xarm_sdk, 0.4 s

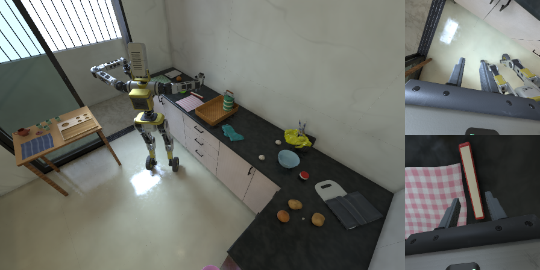R 533 -451 99, 15 21 -97, 81 -58 -1, 50. L 414 289 280, 15 -8 -99, -47 -88 0, 30. Base. Camera -1325 -648 1217, 69 5 -72, 8 -100 0
right.set_servo_cartesian([533.2, -451.2, 98.7, -179.7, -14.9, 54.4])
right.set_gripper_position(390)
left.set_servo_cartesian([414.2, 289.5, 280.5, 180.0, -9.9, -28.2])
left.set_gripper_position(232)
base.move(0.0, 0.0, 0.0)

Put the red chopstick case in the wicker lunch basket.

right.set_servo_cartesian([535.6, -448.4, 88.5, -179.8, -14.9, 54.4])
right.set_gripper_position(413)
left.set_servo_cartesian([414.2, 289.5, 280.4, 180.0, -9.9, -28.2])
